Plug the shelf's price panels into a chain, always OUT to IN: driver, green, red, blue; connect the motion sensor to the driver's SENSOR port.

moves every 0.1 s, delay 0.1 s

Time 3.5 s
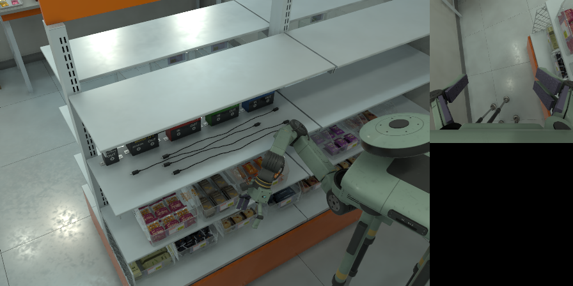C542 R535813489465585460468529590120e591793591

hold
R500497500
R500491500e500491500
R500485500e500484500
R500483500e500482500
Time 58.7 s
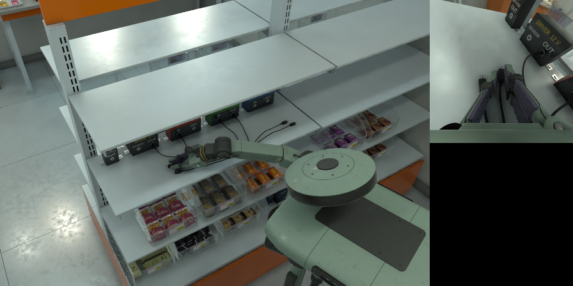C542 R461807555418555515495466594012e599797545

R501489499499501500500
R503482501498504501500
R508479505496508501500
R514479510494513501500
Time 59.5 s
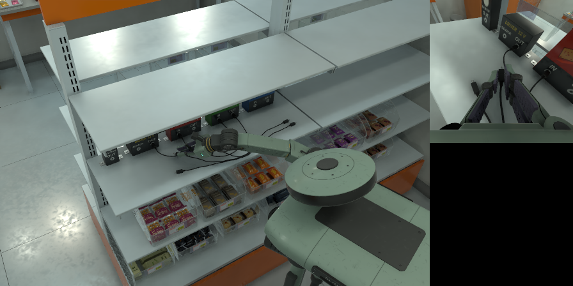C542 R470795562422555530523481595012e604788541

R525496524490520504500
R525499526491521505500
R523501526491521505500
R522503527491521505500
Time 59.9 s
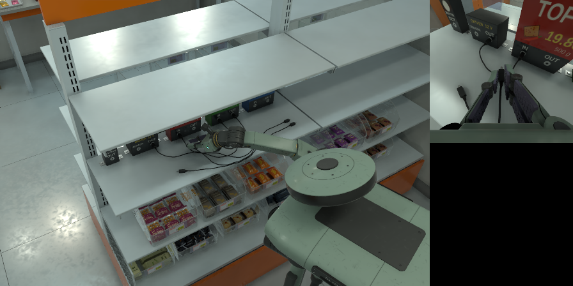C542 R481794572430556544551497586012e610785537

R521505530491521506500
R519507532492520506500
R515510533493519506500
R509512532494517506500
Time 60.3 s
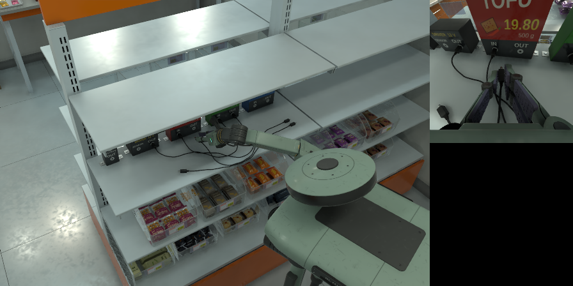C542 R489796585440557556574512566012e612785536

R503512528495514504500
R498511523497510503500
R496507515499505502500
R497503506
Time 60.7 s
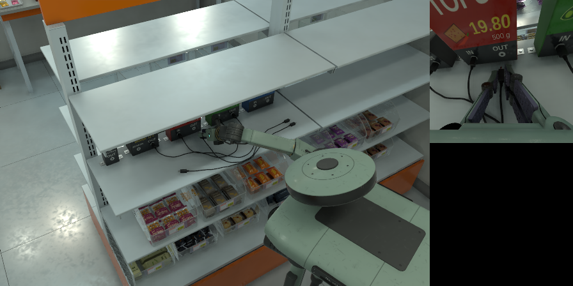C542 R490801597447558562583521551012e609786538

R499500501
hold
hold
R497500506
R493500511
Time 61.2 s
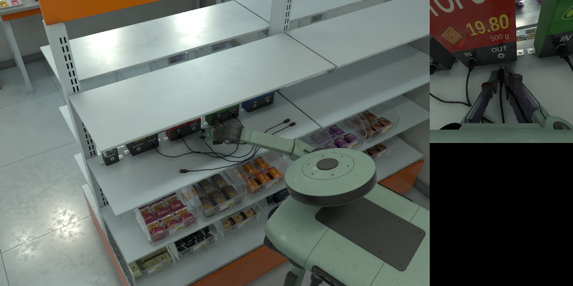C542 R490801597447557563584521551012e608787539

R491500514
R492500513
R495499510
R497500507
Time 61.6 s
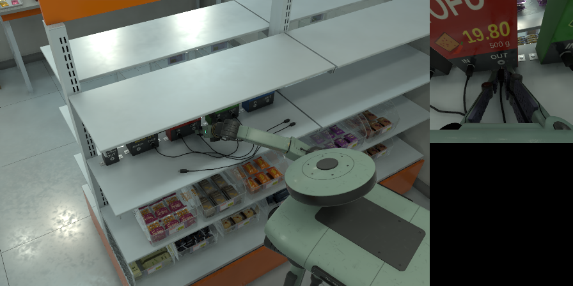C542 R486801603447557563583521551012e604787541

R497500505500500500500
R497500504
R497500505
R497501506
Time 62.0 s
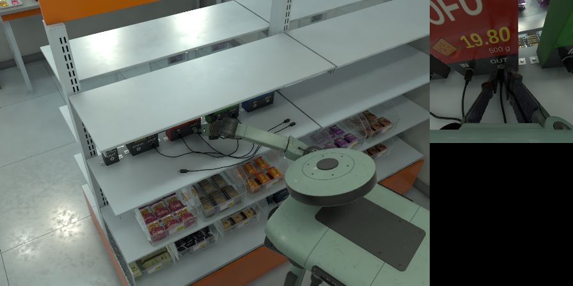C542 R485801605447558562583521551012e602787542

R496502506
R496502507
R495502509
R495502510
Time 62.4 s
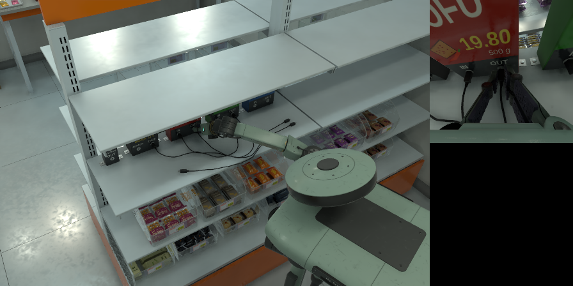C542 R485801606448558562583521551012e601787543

hold
R497503506e497498501
R498503504
R499503502
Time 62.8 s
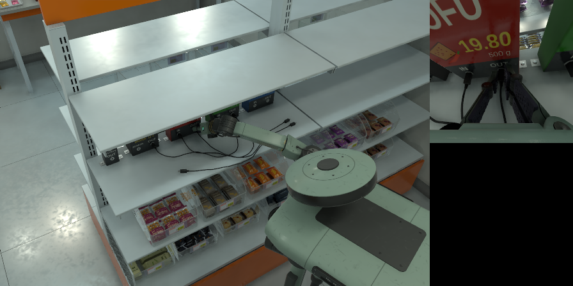C542 R484801607447559562583521551012e600787543

R500502501
R501501500
hold
R501500500
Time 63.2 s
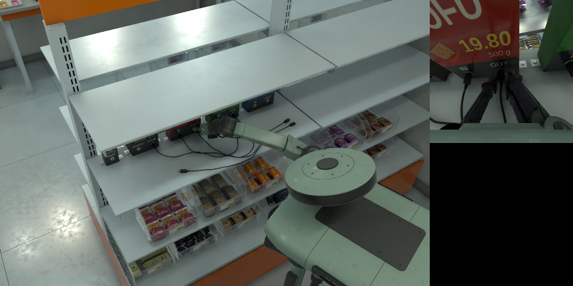C542 R484801607447557563583521551012e601787543

hold
hold
R501500499500500499512
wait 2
R500500500
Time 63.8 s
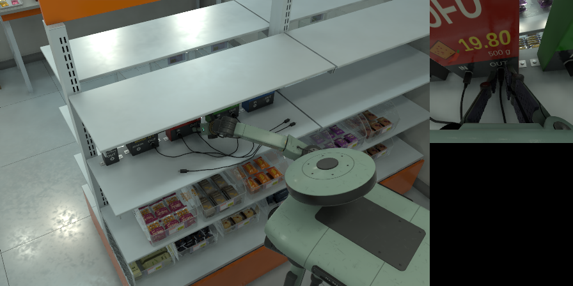C542 R484801606447558563583520551019e601787542

hold
hold
R504497497500503500500
R512491492500507501500
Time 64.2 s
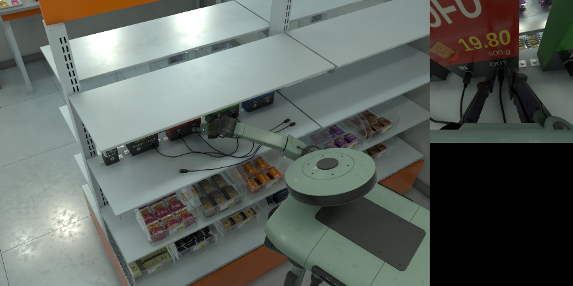C542 R484801606448558563584520551024e601786542

R524486491500512501500
R536486495499518501500
R546487503499524502500
R555488509500528502500
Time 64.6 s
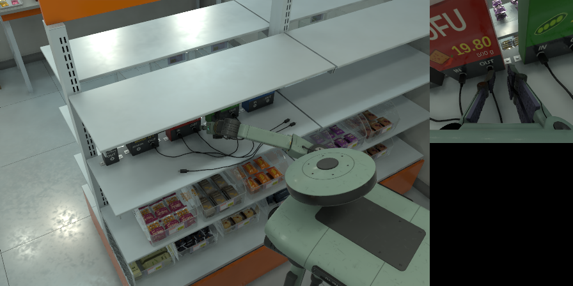C542 R499795604464557574593523528024e606780538

R559489515500530501500
R562491519500531499500e505487492
R562494521500530497500e501496498
R564496523501529495500e499496499
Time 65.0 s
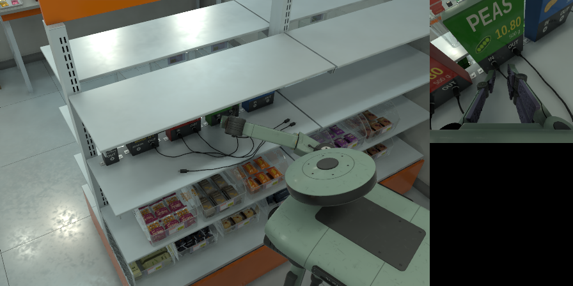C542 R520792610493557582597523492024e609775534

R562498524500527493500
R561498525498526491500
R562499525496524489500
R560502525495522487500
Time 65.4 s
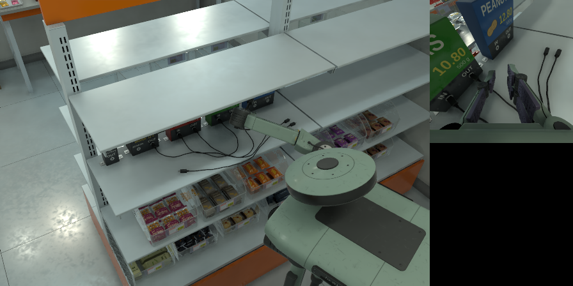C542 R546790621530556577589513456024e608773534

R560504524492521486500
R560506525489519485500
R557509523486517485500
R550513520485514487500
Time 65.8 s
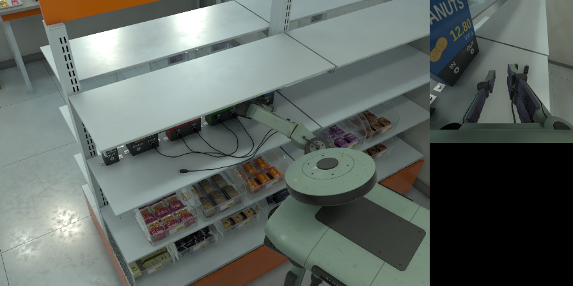C542 R572792631560556557573489433024e602770535

R536515514486510490500
R524518509489508492500
R513515506493505495500
R505508503
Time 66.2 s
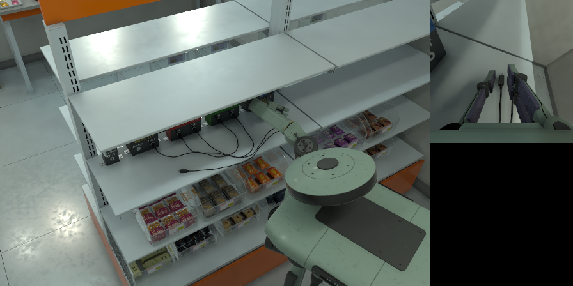C542 R585799636575555537560467427024e593773541

hold
hold
R501506499500501500500
R503512498
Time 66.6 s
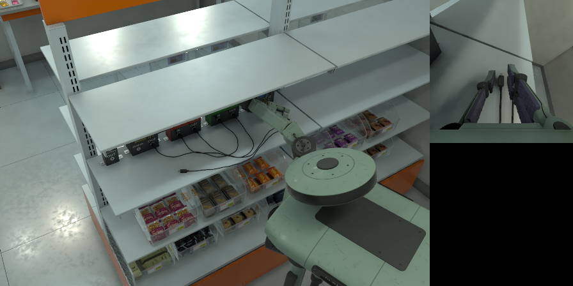C542 R586800637576555535559466427024e592774542

R503514498500501500500
R503512498500501500500
R502510497
R502509497
